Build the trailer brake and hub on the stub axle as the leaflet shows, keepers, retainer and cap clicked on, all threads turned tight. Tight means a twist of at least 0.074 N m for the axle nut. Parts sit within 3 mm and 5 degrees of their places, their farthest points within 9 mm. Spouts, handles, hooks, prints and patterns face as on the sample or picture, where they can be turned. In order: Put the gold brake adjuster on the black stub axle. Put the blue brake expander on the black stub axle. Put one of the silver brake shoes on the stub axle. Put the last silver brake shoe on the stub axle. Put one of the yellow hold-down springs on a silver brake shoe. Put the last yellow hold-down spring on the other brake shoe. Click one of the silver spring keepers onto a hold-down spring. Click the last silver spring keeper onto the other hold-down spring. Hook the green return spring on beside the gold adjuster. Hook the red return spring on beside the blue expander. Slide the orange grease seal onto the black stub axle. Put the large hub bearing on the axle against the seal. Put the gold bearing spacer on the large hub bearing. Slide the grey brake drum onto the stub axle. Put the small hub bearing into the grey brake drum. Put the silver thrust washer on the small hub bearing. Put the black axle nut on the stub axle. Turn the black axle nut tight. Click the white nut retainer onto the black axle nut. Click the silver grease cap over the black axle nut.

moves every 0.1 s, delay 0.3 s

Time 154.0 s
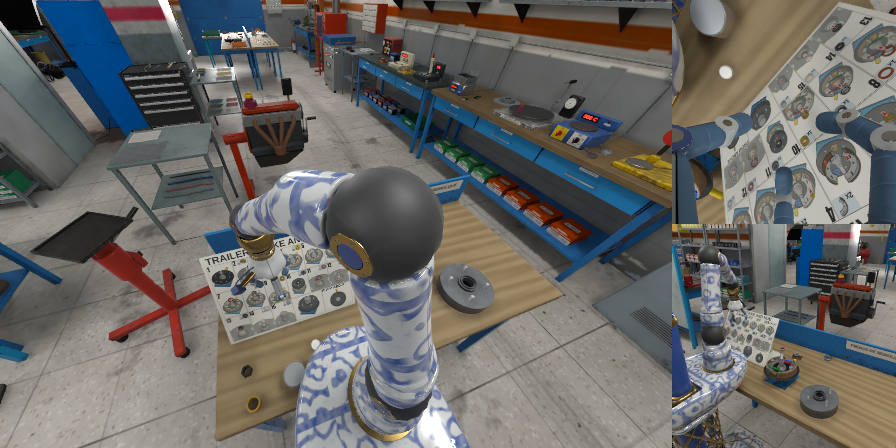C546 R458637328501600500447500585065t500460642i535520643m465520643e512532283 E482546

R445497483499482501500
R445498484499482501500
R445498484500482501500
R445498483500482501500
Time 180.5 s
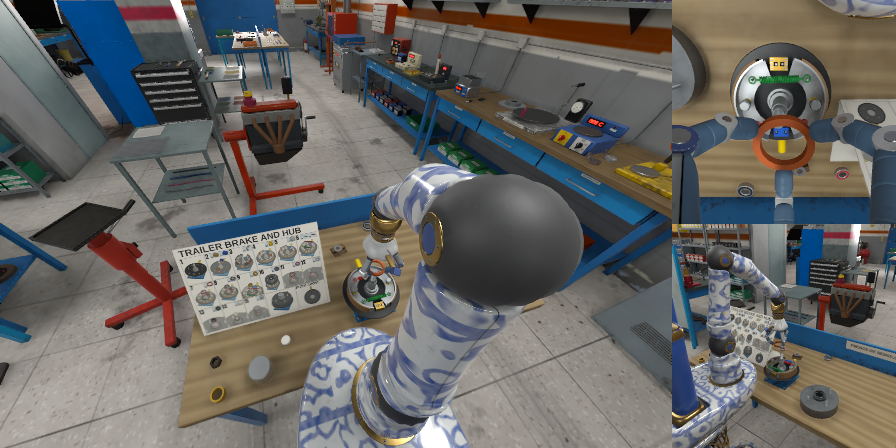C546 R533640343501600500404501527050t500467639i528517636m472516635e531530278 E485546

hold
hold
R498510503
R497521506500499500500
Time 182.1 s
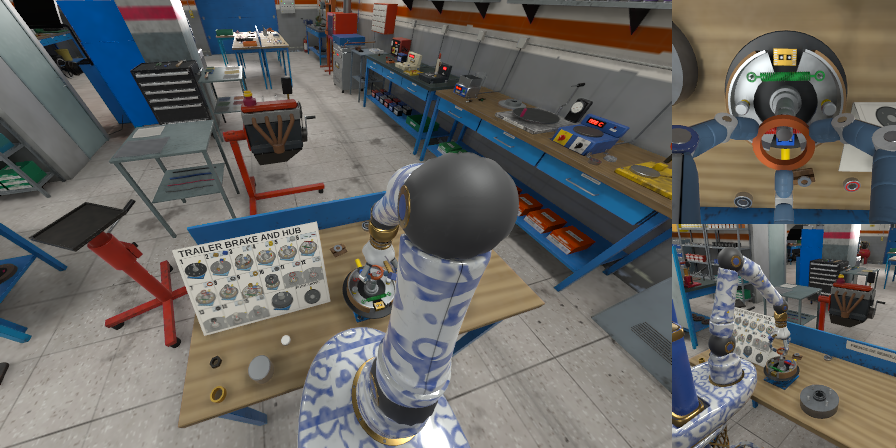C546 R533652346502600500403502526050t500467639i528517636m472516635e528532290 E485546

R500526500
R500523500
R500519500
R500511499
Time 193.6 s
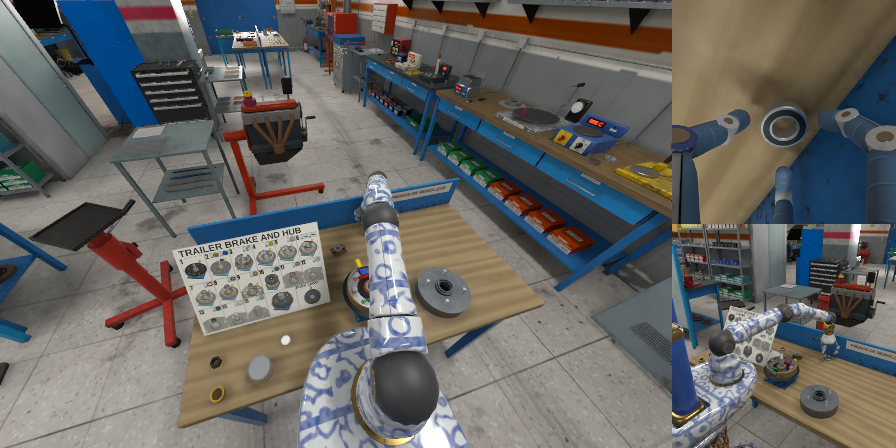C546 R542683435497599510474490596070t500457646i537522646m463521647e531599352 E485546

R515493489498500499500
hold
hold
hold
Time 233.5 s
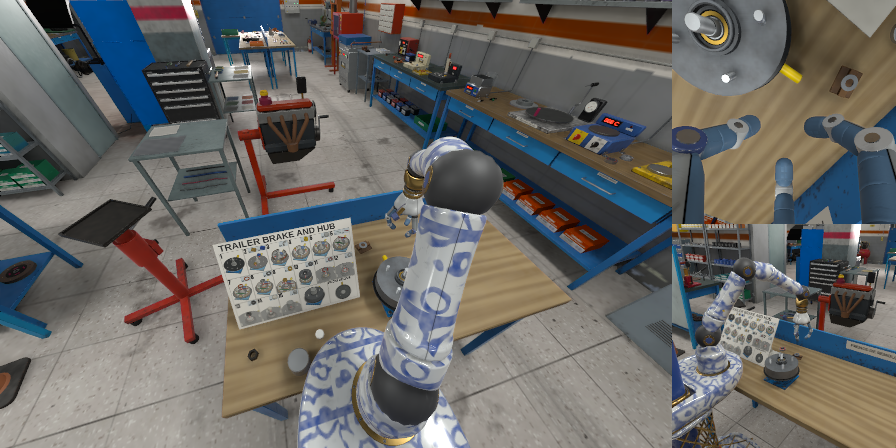C546 R561640387500600499469501595046t500467645i526515645m474515645e545545316 E485546

R470523542502496500500
R461528528501496500500m499500500
R454532514501497500500
R452533500501497500500
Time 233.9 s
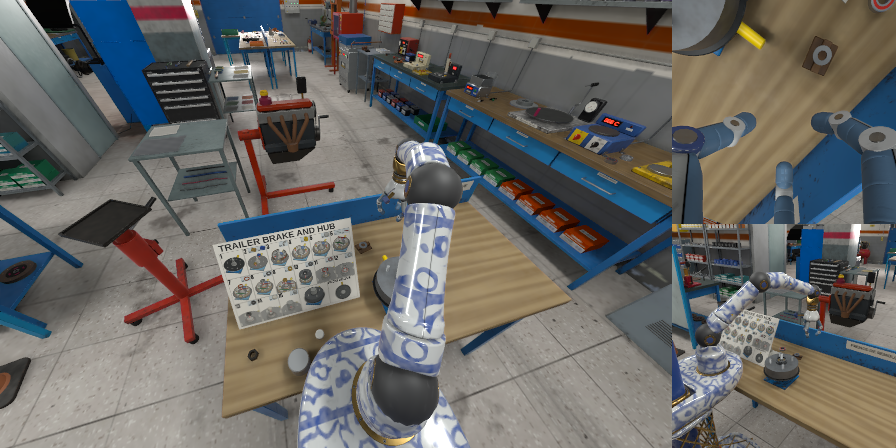C546 R557644410500600499464501593059t500462646i532519647m468519647e545561333 E485546

R452531491501497500500
R453530485501496500500
R453530482501496500500
R454530481501496500500
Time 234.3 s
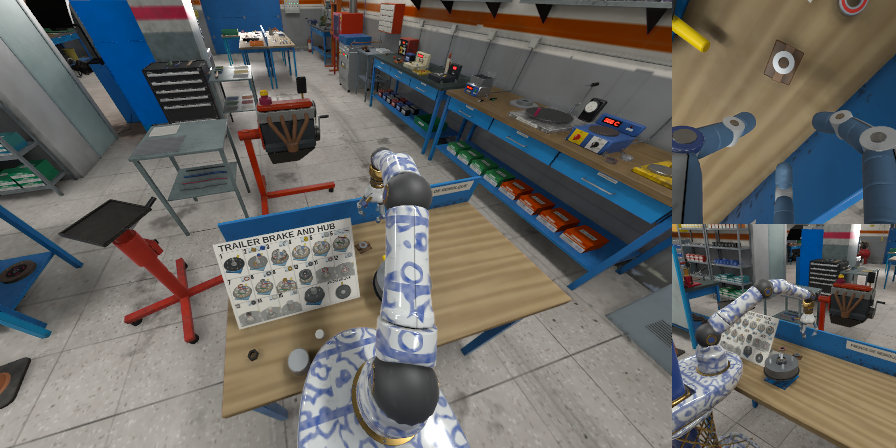C546 R539657417500600499460501591060t500462646i533519647m467519647e537570340 E485546

R454529480500497500500
R455529481500497501500
R457528482500497501500
R467526486500497500500
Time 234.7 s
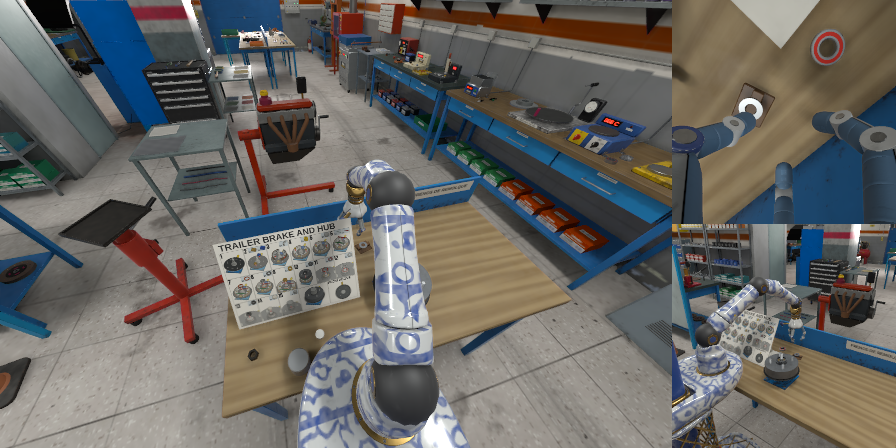C546 R520669411501600500455500589060t500462646i533519647m467519647e528569340 E485546

R478522490
R490513495
R497505498
hold
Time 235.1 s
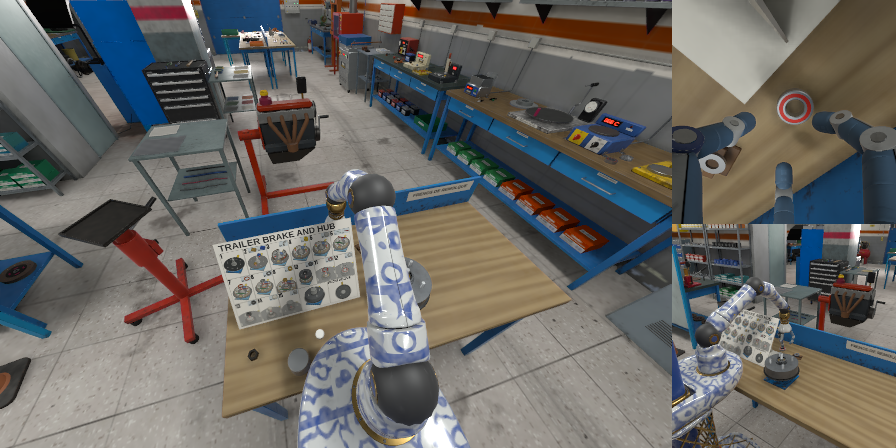C546 R503681404501600500451500587060t500462646i533519647m467519647e519571341 E485546

hold
R499506502
R499513503
R499516502
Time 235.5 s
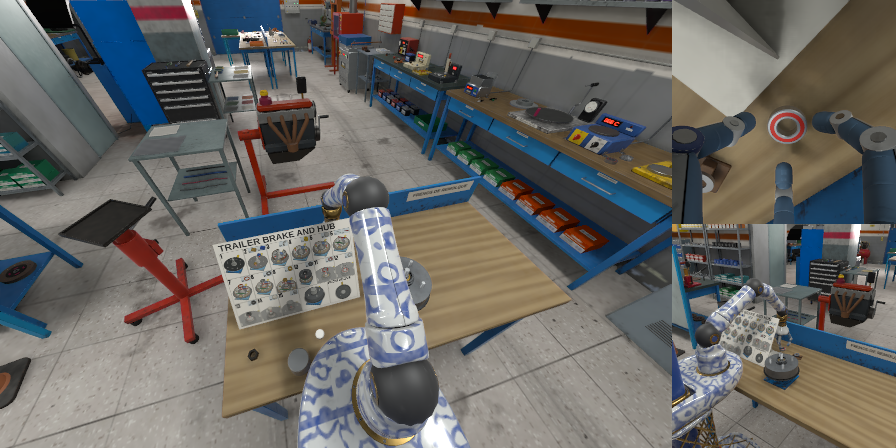C546 R500685402501600500451500587060t500462646i533519647m467519647e517573341 E485546

R500514500
R500508499
R500503500
hold
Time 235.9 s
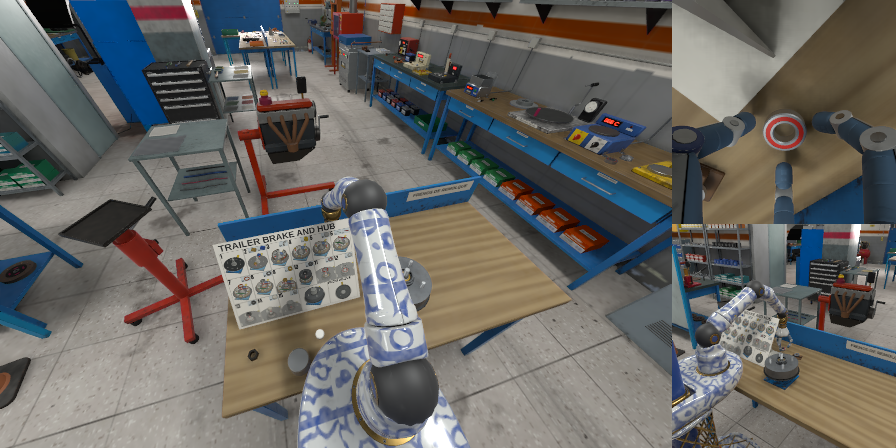C546 R500689403501600500451500587060t500462646i533519647m467519647e517576343 E485546

Rt500503500i497499500m503499500
Rt500505500i495497500m505497500
hold
Rt500505500i496497500m504497500
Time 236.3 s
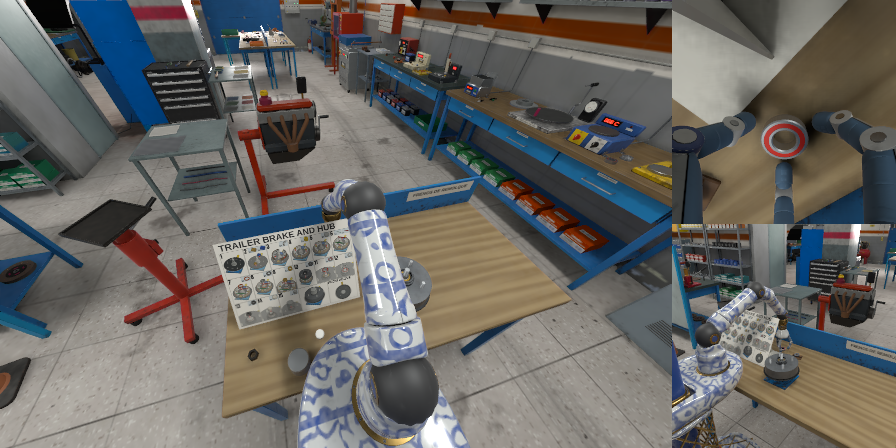C546 R499691403501600500451500587060t500462646i533519647m467519647e517577343 E485546

Rt500505500i496497500m504497500
Ri496497500m504497500
Rt500505500i495498500m505498500
Rt500505500i495498500m505498500
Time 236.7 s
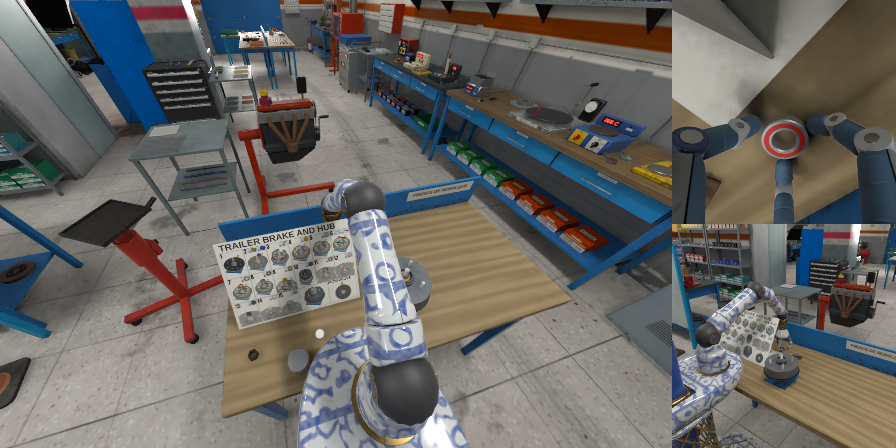C546 R499691403501600500451500587048t500468646i528516647m472516647e517577343 E485546

Rt500502500i497498499m503499499
Rt500506497i491494496m509495496
Rt500511495i484491493m515491493
Rt500513495i483490492m517490492
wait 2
R503487501i484491493
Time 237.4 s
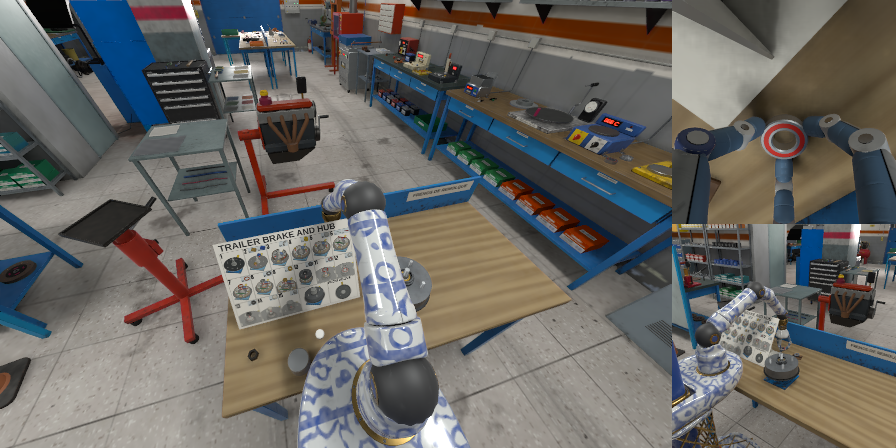C546 R500691403501600500451500587039t500472646i524514647m476514646e517577343 E485546

R509473504
R519464508
R528462512
R534460514
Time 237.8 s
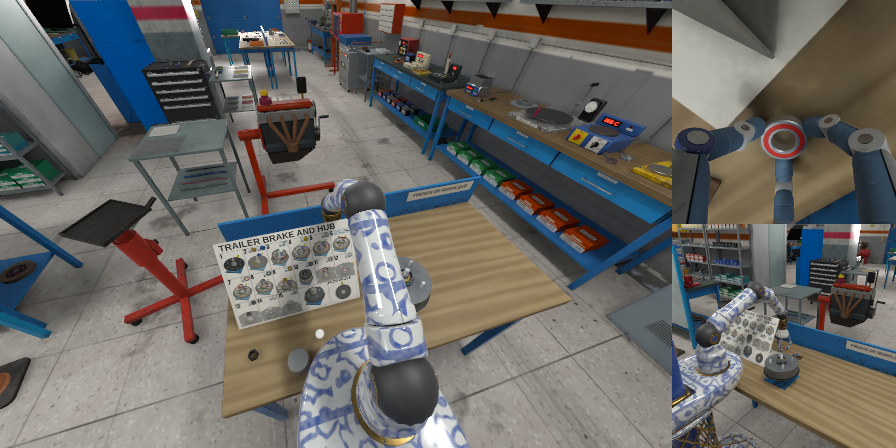C546 R500690403501600500451500587039t500472646i524513646m476513646e517576343 E485546

R536459514
R535459515
R535460515
R535460513
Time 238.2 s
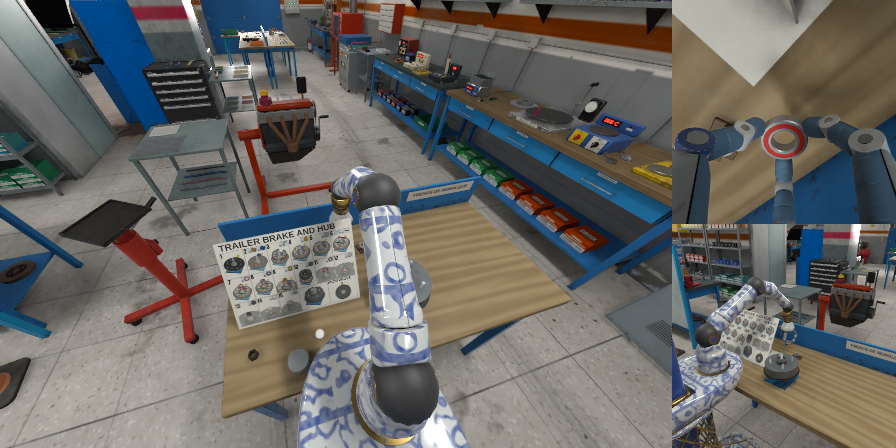C546 R510674407500600500451500587039t500472646i524513646m476513646e524569340 E485546

R536460511
R538460506
R539462499
R539466487
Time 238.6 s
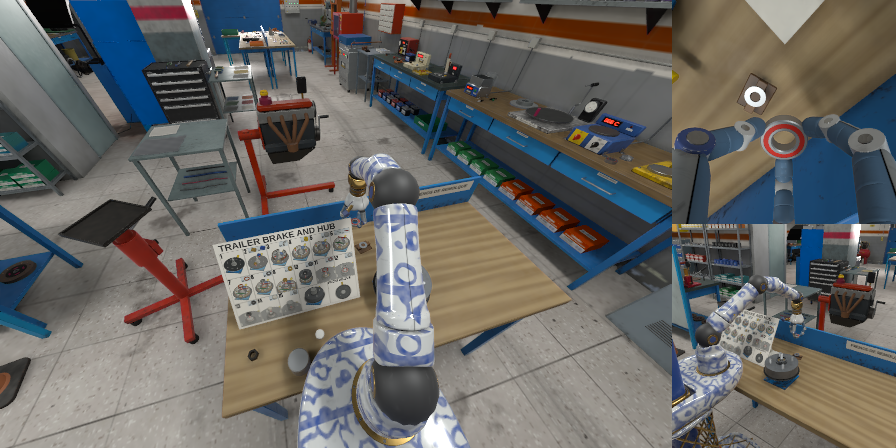C546 R525657413500600500450500587039t500472646i524513646m476513646e531566338 E485546

R538472476
R533482464
R527491456
R520499450m515490493
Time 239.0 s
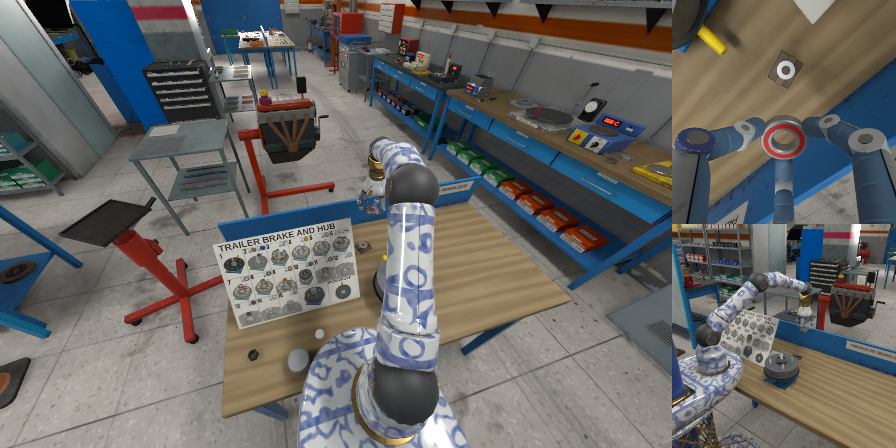C546 R541642412500600500451500587039t500472646i524513646m476513646e538561333 E485546

R516504448
R512508447
R511510447
R510511447
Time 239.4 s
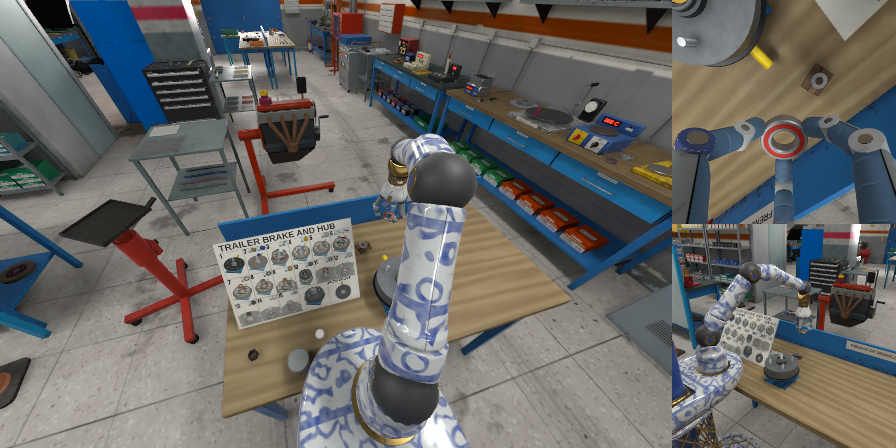C546 R553638395500600501450499587039t500472646i524513646m476513646e543547319 E485546

R510511447
R510510449
R509509452
R507510462
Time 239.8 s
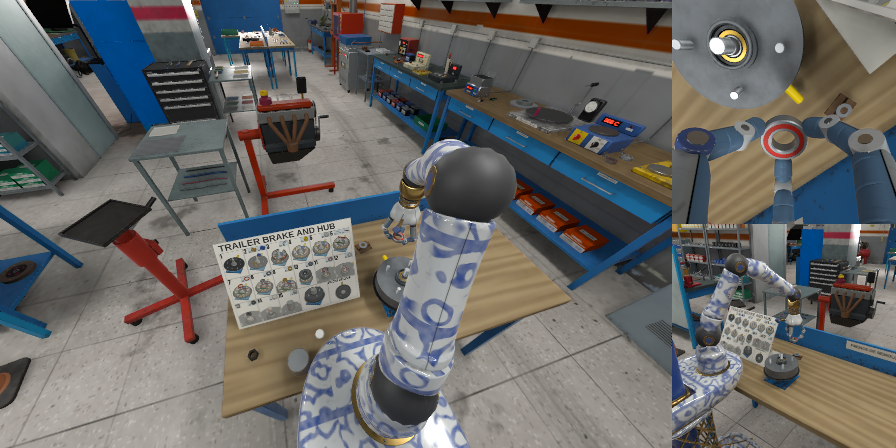C546 R557642373501600501450500587039t500472646i524514646m476513646e542538304 E485546

R505510473
R503507486
hold
hold
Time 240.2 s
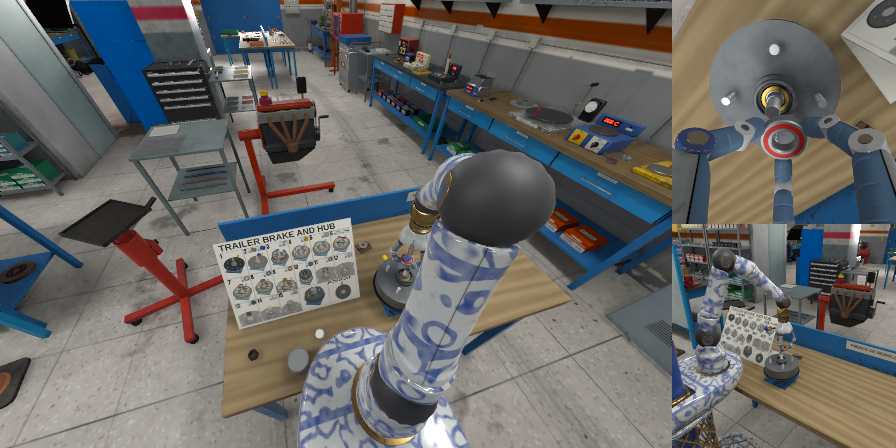C546 R560647353501600501450500587039t500472646i524514646m476513646e541533293 E485546

hold
R500500501
R500501501499500500500
R499503501
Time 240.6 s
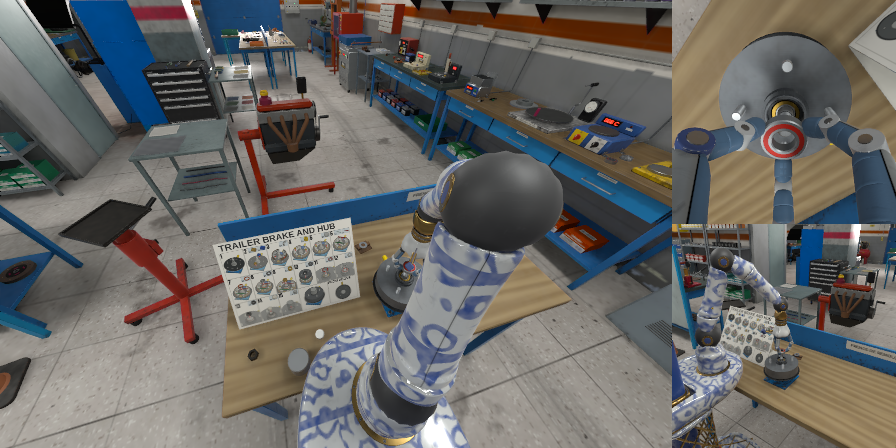C546 R561648350501600500450500587039t500472646i524514646m476513646e540533292 E485546

R500504500
R500505500
R500505500
R500505500
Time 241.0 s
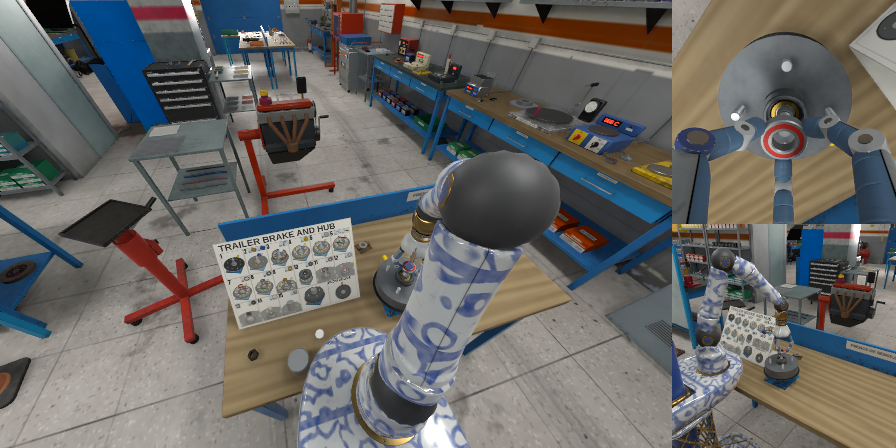C546 R561649350501600499450501587039t500472646i524514646m476513646e541533293 E485546

R500505500i485490493
R500505500
R500505500
R500505500
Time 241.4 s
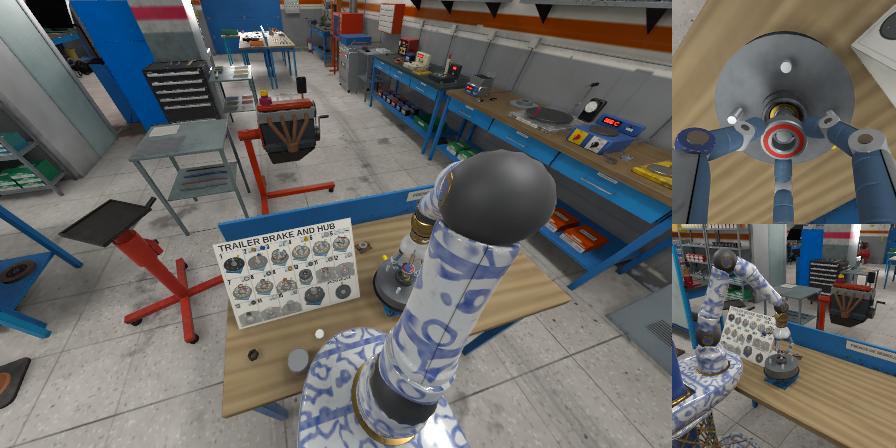C546 R561651350501600499450501587039t500472646i524514646m476513646e541534294 E485546

R500505499
R500505499
R500505500
R500505500
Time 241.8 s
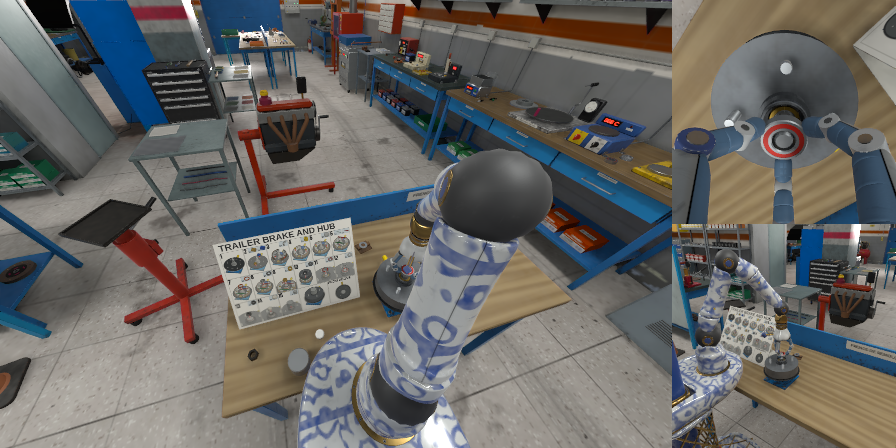C546 R561654350501600499450501587039t500472646i524513646m476513646e542535296 E485546

R500505500
R500504500
R500504500
R500505500
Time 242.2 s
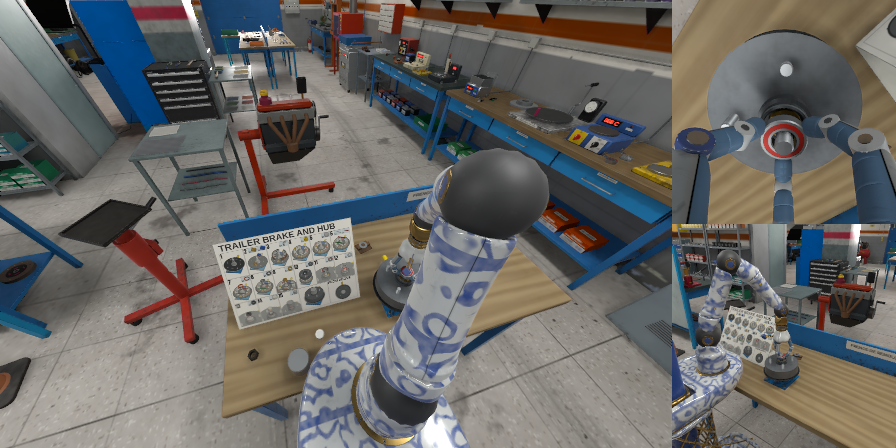C546 R561656350501600499450501587039t500472646i524513646m476513646e543535297 E485546

R500505500
R500504500
hold
hold
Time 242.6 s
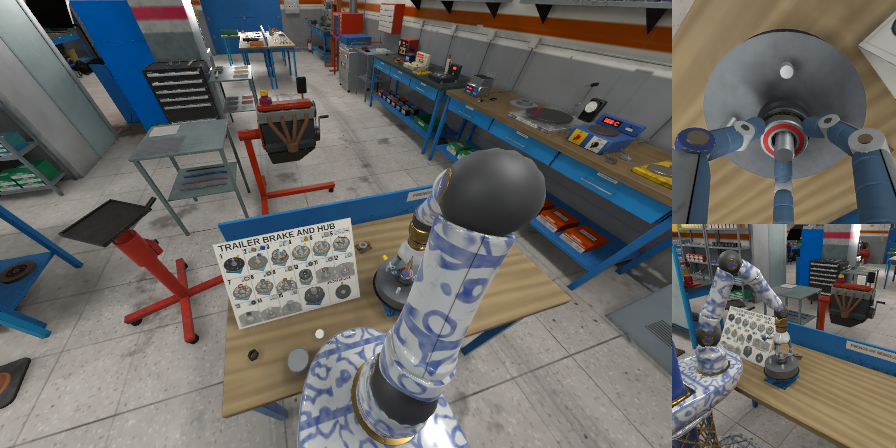C546 R561658350501600499451501587039t500472646i524513646m476513646e543536299 E485546

Rt500507498i493495497m508495497
R501500500t500501500i499500500m500500501
Rt500499500i501500500m499501500
R500499500t500498500i501501500m499501500
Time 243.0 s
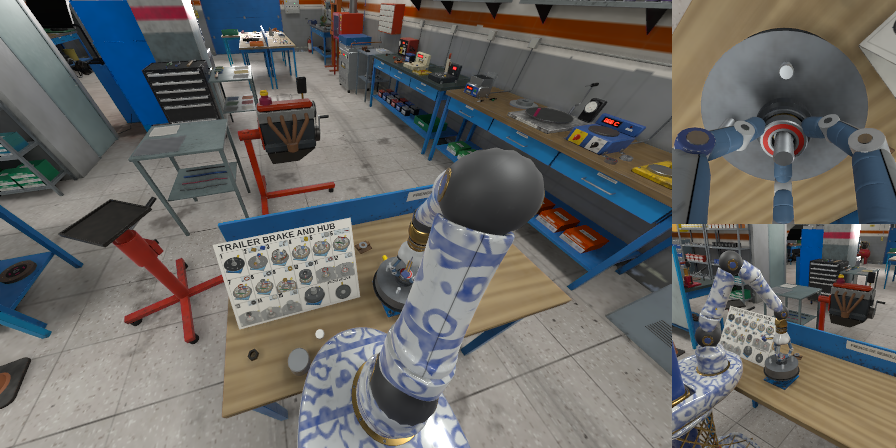C546 R561659350501600500450501587039t500472646i524513646m476513646e544536299 E485546

R500494500t500498500i502501500m498501500
R500489500t500497500i502501500m498501500
R500489500t500497500i503502500m497502500
R500493500501500501500i503502500m497502500
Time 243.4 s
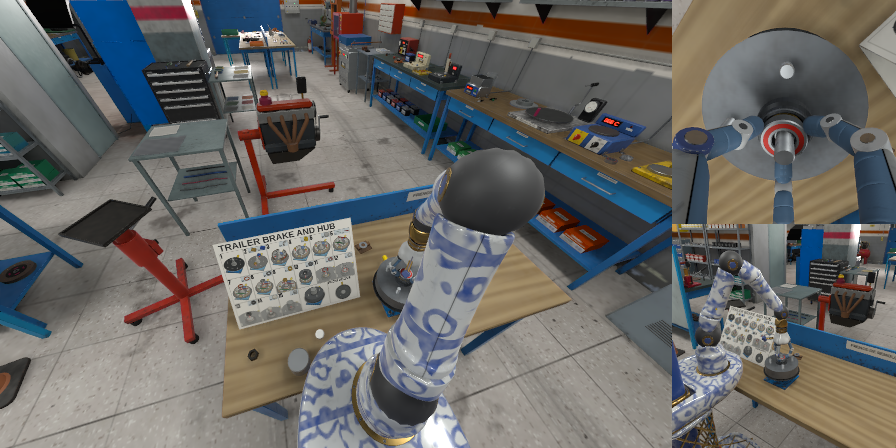C546 R561659350501600499451501587043t500470647i526514646m474514647e543536299 E485546

R501496500t500498500
hold
Ri501501500m499501500
Rt500503500i498499500m503499500
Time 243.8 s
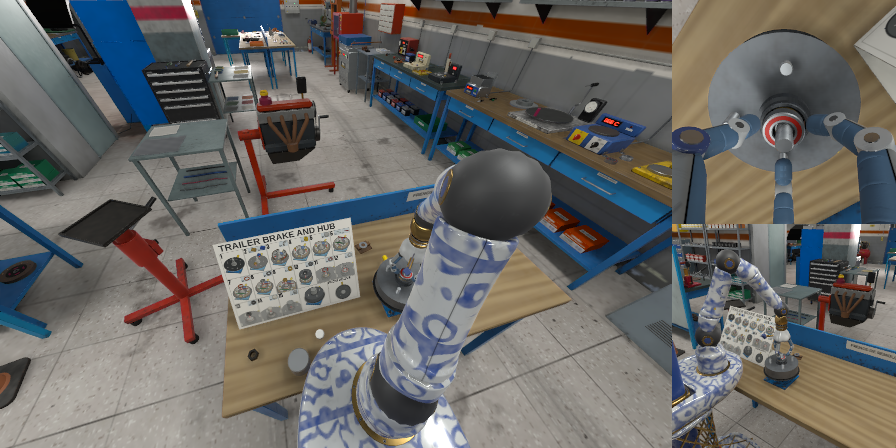C546 R561655350500600500451500587050t500467647i529516646m471516647e543535297 E485546

Rt500509500i493496500m508496500
Rt500512500i490495500m511494500
Rt500511500i490495500m510495500
Rt500505498i494497498m506496497
Rt500515493i482489491m519489490
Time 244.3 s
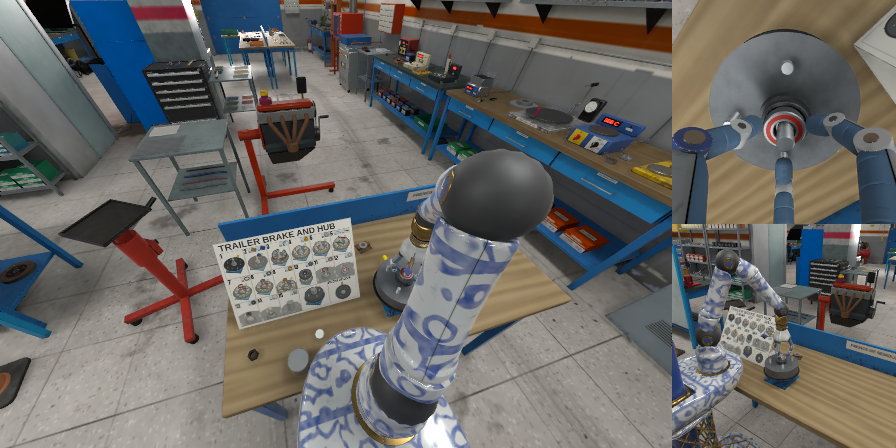C546 R561655350500600500450500587043t500471647i526515646m475515647e543535296 E485546

Rt500501500i498499500m501499500
Rt500507498i492495497m509495497
Rt500509496i487493493m513493493
Rt500510495i488493493m512493493
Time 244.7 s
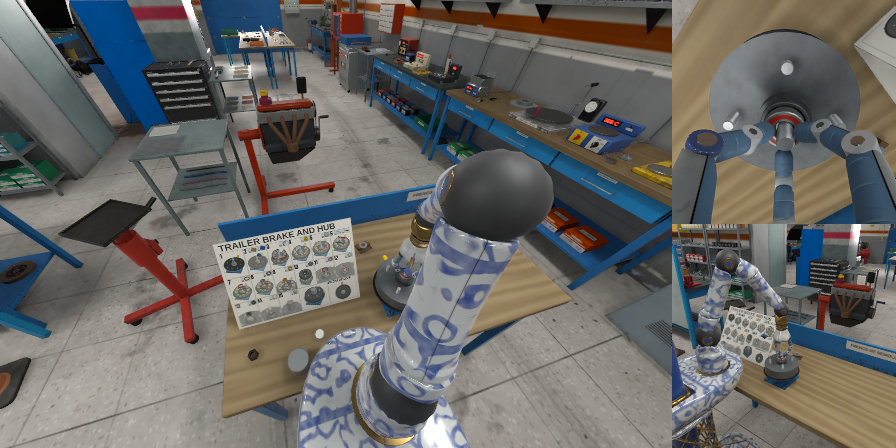C546 R561655350500600500450500587014t500484643i514508643m488507643e543535296 E485546

Rt500494503i505503503m493504503
Rt500492504i506504504m491505504
Rt500491504i507504504m490506504
Rt500496502i504502502m495503502
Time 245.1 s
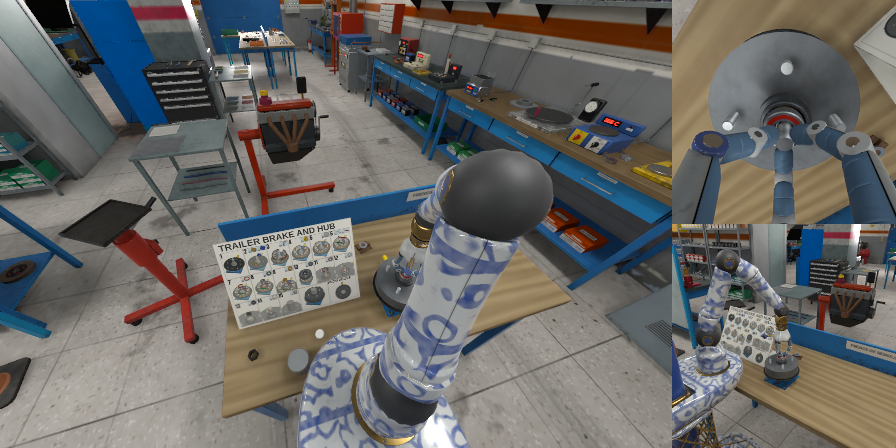C546 R561655350500600500450500587011t500486643i513507644m489506643e543535296 E485546

Rt500501500i501500500m500500501
Rt500502499i498499499m502499499
Rm502499499
R500501500
hold
R500504500
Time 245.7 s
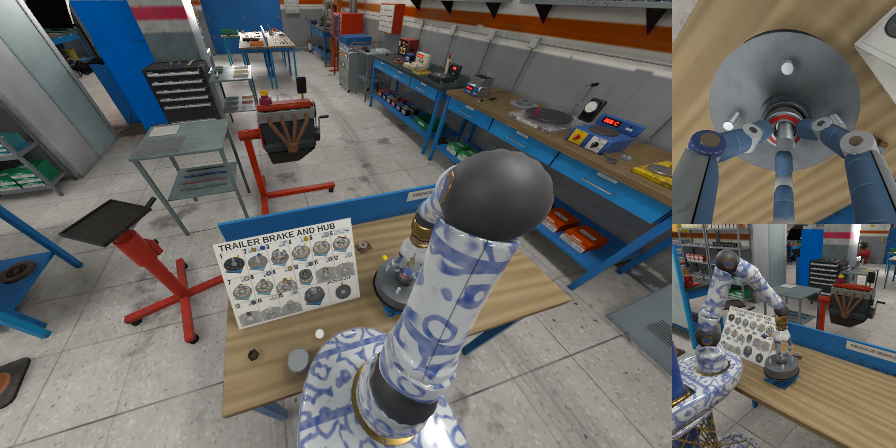C546 R561655350500600500450500587025t500480647i518510647m482510647e543535296 E485546

R500507500
R500508500
R500508500
R500509500
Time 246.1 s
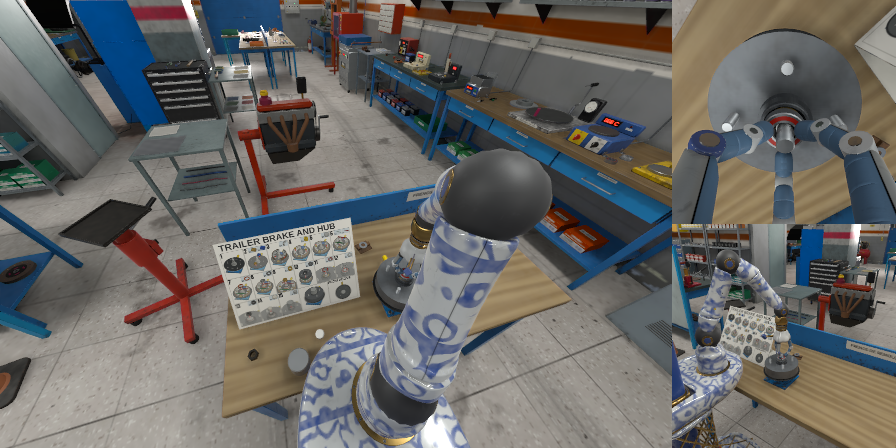C546 R561656350500600500451500587024t500480646i517510646m482510646e543535297 E485546

R500510500m500500501
hold
Rt500503499i496497498m505497498
Rt500507498i491495496m510494496
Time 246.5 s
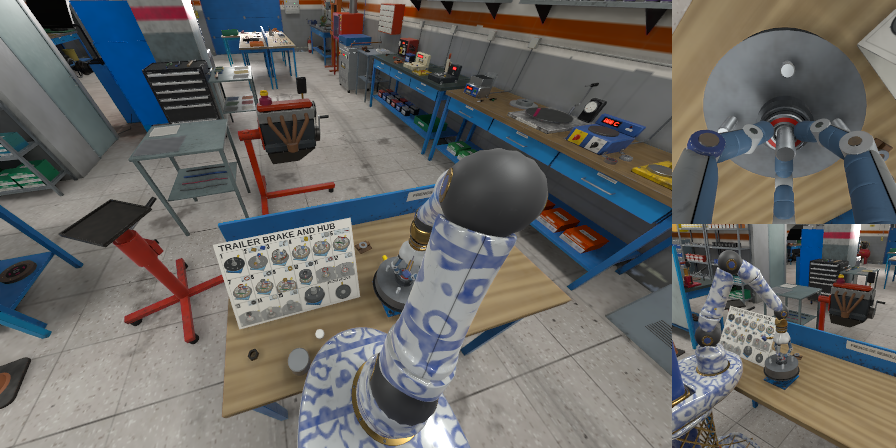C546 R561658350500600500451500587023t500480646i517510646m483510646e544536299 E485546

Rt500510496i487492493m514492493
Rt500509497i488493494
R500500500t500504499i491495496m508496496
R500492500t500503500i493496498m506497498
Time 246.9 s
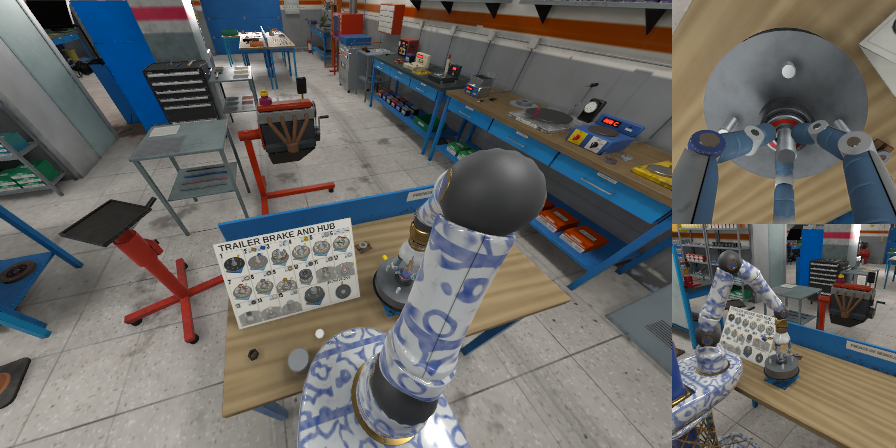C546 R561659350500600500451500587014t500485644i513508644m488507644e544536299 E485546

R500480500t500501500i494497498m504498498
R501470502500501500500t500498500i499500499m500501500
R503467512500504500500t500495501i504502501m494504502
R506476524500509500500t500496502i504502502m494503503
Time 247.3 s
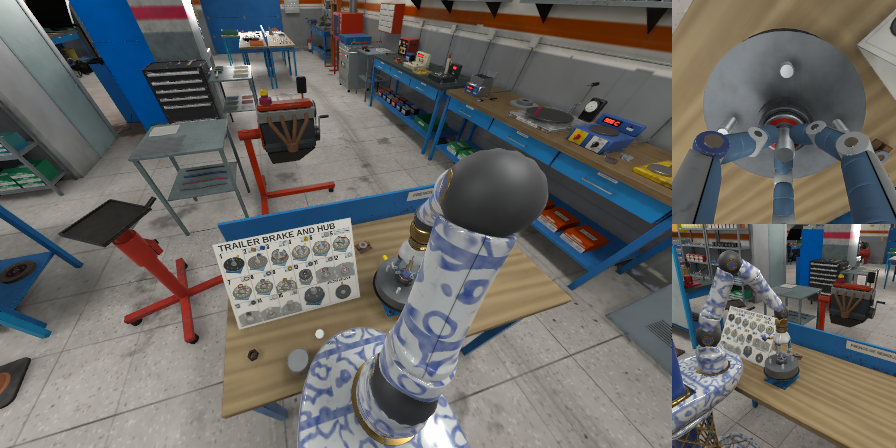C546 R561657350500600500450500587012t500486644i513507645m488506644e543536298 E485546

R508492537500513500500m496502502
R509505544500517500500t500497501i503502501m498501501e513516534
R504511547500518500500t500492500i508505500m493504500e512519538
R497514547500518500500t500486500i512507500m488507500
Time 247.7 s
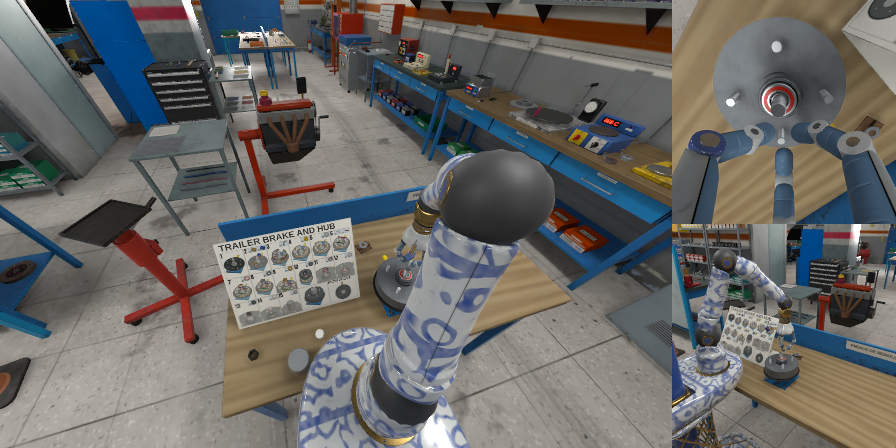C546 R563646357500600500458500591020t500482646i515509646m484509646e541534295 E485546

R487516544501518499500t500487500i512507500m488507500
R478518541501519499500i508505501
R471519536501519500500
R468520532501518500500
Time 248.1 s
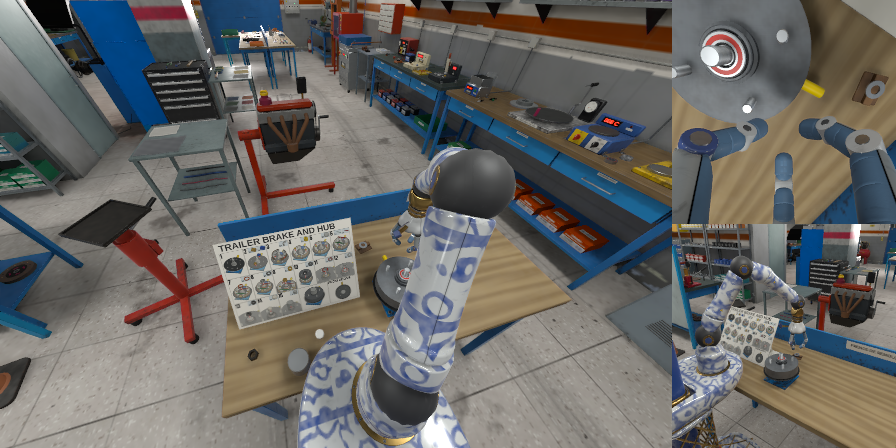C546 R564650376500600499483501598038t500472646i523513646m477513646e546542310 E485546

R465521530501518500500
R463521528501519500500
R463523526501519500500
R466526523501518500500
